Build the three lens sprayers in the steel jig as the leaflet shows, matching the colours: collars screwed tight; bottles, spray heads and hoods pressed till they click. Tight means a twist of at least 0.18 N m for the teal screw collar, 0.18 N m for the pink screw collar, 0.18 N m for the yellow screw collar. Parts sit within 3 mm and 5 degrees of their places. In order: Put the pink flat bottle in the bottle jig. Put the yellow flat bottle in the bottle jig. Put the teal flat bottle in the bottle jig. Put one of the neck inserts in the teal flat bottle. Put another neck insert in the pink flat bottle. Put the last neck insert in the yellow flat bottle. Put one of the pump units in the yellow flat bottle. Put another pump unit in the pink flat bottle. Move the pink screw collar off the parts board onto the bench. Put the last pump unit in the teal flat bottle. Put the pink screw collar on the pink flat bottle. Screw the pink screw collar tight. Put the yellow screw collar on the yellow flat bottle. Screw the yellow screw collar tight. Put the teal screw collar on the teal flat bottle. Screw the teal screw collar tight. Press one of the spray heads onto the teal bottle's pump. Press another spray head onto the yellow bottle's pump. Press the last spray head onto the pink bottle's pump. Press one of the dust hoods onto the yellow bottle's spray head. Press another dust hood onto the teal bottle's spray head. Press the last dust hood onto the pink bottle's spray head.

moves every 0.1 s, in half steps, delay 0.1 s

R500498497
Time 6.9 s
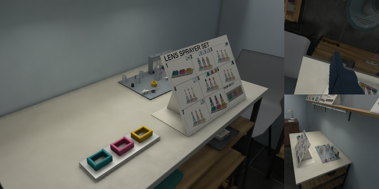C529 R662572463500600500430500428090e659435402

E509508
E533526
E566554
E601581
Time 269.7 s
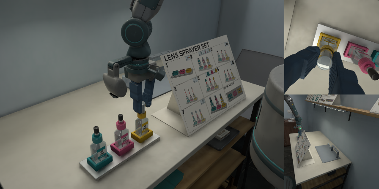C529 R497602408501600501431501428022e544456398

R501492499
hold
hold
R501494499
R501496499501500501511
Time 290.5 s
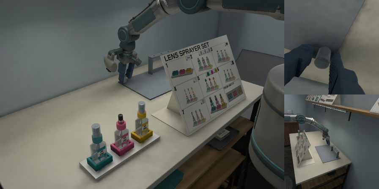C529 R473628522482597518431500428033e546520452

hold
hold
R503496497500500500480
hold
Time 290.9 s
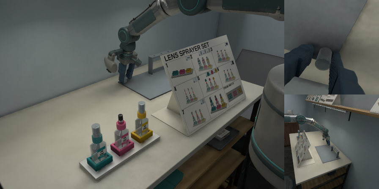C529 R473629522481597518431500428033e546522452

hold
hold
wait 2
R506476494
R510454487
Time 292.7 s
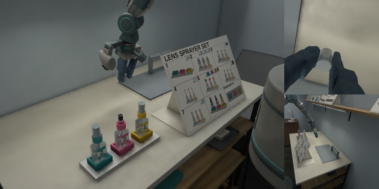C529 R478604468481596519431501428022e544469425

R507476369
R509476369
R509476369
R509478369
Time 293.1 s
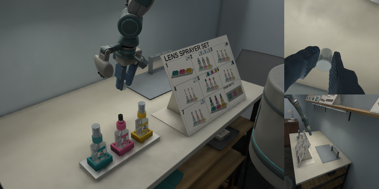C529 R479599441481596519431501428022e544460410

R508478370
R508476370
R508476373497500500500
R509478380
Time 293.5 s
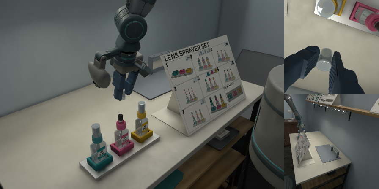C529 R480595415481596519430501428022e545454394

R509484405
R505488434
R505492462
R503496480
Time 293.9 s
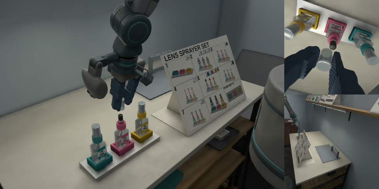C529 R481591395481596519430500428022e547450383

R503496492
hold
hold
hold
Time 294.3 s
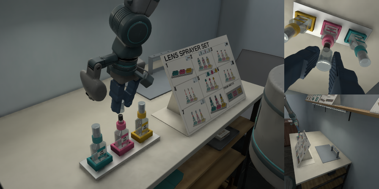C529 R482591392481597518431500428022e547450381

hold
hold
R503498503
R504498504
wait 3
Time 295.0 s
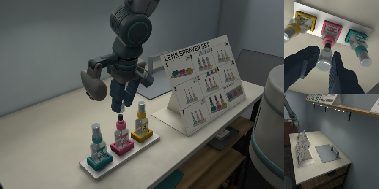C529 R482591393481597518431500428022e547450381

R501508501
R499522504499500499500
R499532504
R501532501
R503530500
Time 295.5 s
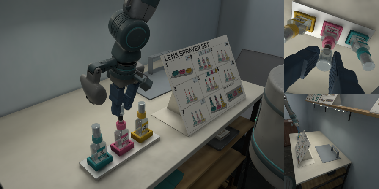C529 R481595393482597517431500428022e544453382

R504526499
R503518500499500501500
R503510500
hold
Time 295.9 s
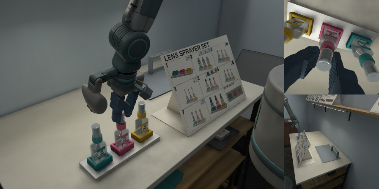C529 R481601393482597517430500428022e541457382

hold
hold
R503504500
R503512500
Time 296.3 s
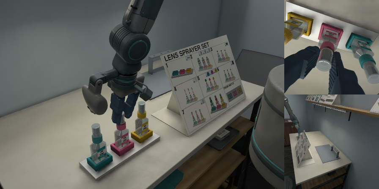C529 R481602393482597517430499428022e541457382

R503514500
R503516500
hold
hold
R504506499
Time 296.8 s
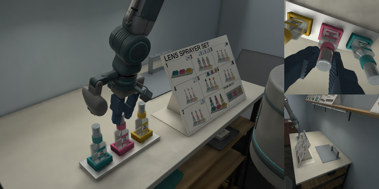C529 R481602394482597518430500428022e540458382

R504500499
R503496500
R503492500
hold
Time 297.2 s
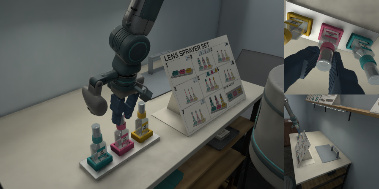C529 R481602394482597517430500428022e540458382

hold
R504494499
R504496499500500500511
hold
hold
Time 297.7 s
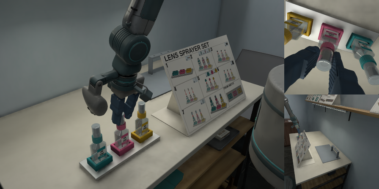C529 R481602394482597517430500428023e541458382

hold
R503500500
R501500499
R500496497
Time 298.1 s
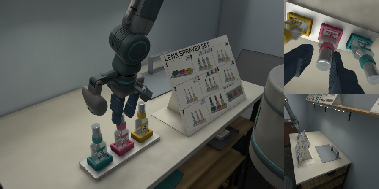C529 R481602393482597517430500428034e541457382

R500476497
R501454499
R503428500
R504412501
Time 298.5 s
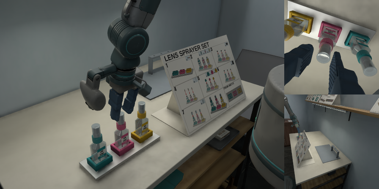C529 R481597393482597517430500428034e543455382

R503408500
R503420500
R501444499
R501466499500500500540
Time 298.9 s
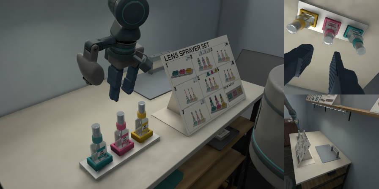C529 R481580393482597517430499428034e552445382

R503486500500500500540
R503494500500500500540
R503498500500500500525
R503496500
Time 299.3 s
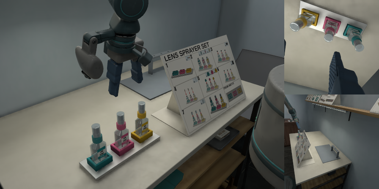C529 R481578393482597517431500428079e555443382

hold
hold
hold
hold
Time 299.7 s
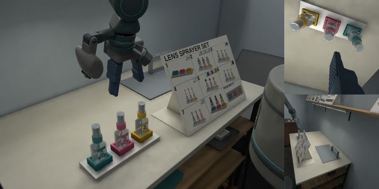C529 R481577393482597517431500428080e555443382

hold
R503498500
hold
hold
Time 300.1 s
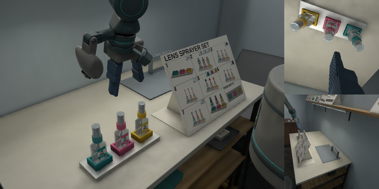C529 R481577393482597517431500428080e555443382

hold
hold
hold
hold
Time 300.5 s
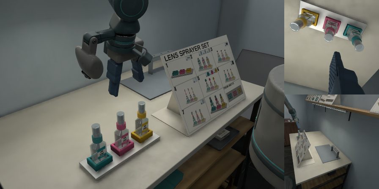C529 R481578393482597517431500428080e555443382

done
